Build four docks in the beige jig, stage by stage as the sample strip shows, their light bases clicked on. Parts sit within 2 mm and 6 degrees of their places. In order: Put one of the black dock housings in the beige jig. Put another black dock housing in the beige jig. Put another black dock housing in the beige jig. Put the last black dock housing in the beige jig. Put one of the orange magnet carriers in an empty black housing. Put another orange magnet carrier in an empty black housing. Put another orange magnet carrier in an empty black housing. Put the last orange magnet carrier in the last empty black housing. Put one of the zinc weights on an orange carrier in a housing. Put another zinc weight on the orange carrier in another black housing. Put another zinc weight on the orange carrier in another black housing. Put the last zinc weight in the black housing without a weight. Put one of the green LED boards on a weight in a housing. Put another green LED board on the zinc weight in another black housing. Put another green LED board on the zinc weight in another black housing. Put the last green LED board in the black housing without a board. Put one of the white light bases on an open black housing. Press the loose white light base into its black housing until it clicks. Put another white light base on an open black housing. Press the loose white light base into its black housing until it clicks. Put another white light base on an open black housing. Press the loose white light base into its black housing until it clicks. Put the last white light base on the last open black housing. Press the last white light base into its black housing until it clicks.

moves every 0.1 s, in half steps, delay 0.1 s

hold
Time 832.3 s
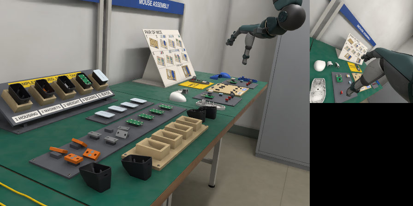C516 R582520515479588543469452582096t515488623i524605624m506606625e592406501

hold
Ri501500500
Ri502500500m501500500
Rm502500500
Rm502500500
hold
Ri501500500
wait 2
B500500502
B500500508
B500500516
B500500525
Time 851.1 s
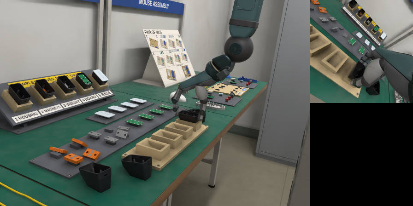C516 R534564453500600499413500550055t515510625i524580625m506580625e573425435

Rt500492500i500509500m500509500
Rt500496500i500507500m500507500
hold
R500498500t500499500i500502500m500502500
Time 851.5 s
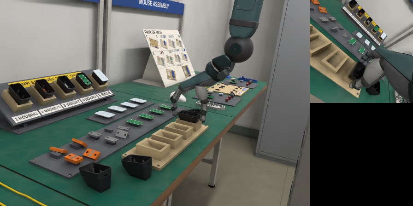C516 R534564453500600499413500550069t515504625i524588625m506588625e573425435

R500490500
R501478503
R506462513498504496500
R511454527496506492500t500501500
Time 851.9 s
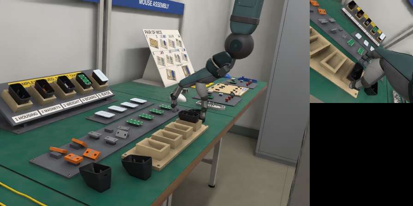C516 R534561453500600499414501550071t515503625i524590626m506590625e574423435

R520470557493512488500
R530494582493518486500
R532508586491518484500
R528508574491514484500
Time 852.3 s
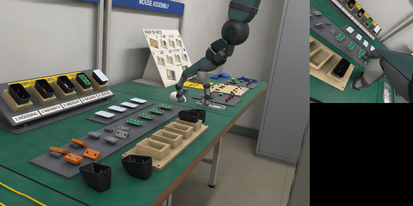C516 R539556466509599494420511559071t515504625i524590626m506590625e582417438

R521506552493510488500
R514504533496506492500
R508502517
R503500507499500497500
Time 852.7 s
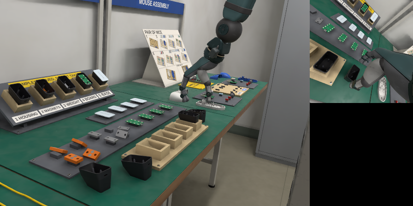C516 R543558476516598488425520563071t515504625i524590626m506590625e584419444

hold
hold
R502508501
R502518501
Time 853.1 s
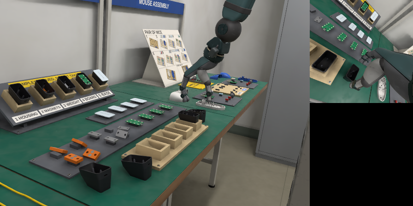C516 R543558476516598488425520563071t515504625i524590626m506590625e585419444

R499530502
R499538502
R500536500
R500528500
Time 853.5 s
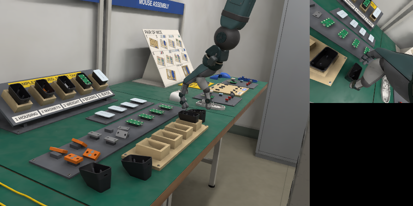C516 R543565476517598488425521563071t515504625i524590626m506590625e582424447

R500518500
R500512500
R500506500
hold
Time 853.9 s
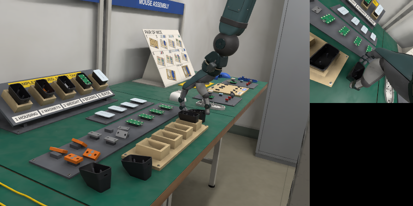C516 R543568476517598488425520563071t515504625i524590626m506590625e580427448

hold
Rt500503500i500496500m500495500
hold
Rt500503500i500496500m500495500
Rt500503500i500495500m500495500
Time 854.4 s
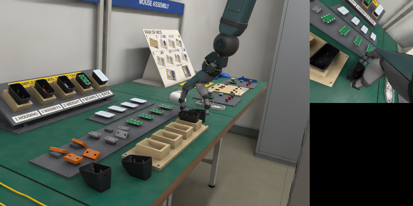C516 R543568476516598488425520563065t515506625i524586626m506586625e580428448

Rt500503500m500495500
Rt500503500i500495500m500495500
Rt500503500i500495500m500495500
Rt500503500i500495500m500495500
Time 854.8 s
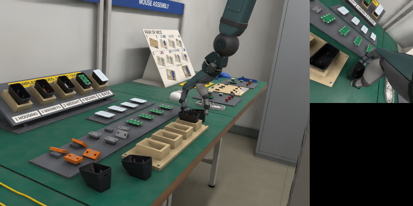C516 R543568476516598488425520563057t515509625i524581626m506580626e580428448

Rt500499500i500495500m500498500
Ri500498500m500500499
Rt500504500m500498499
Rt501510499i500498499m500496499
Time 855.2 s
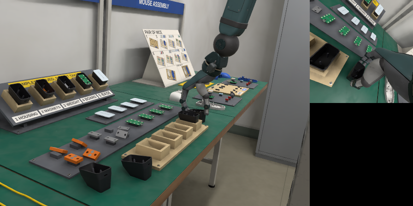C516 R543568476516598488425520563055t515507625i524577626m506578625e580428448

hold
R500496500i499497500m500495500
R500490500t500508500i499495500m500494499
R501482498
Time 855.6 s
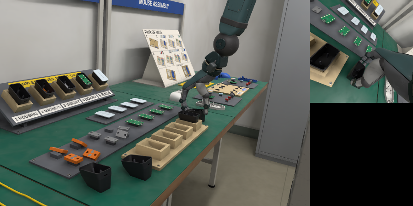C516 R543568476516598488425520563053t515510624i524578625m506578625e580427448

R498472496
R494456487502498504500
R490440472506494506500
R480438446508488510500
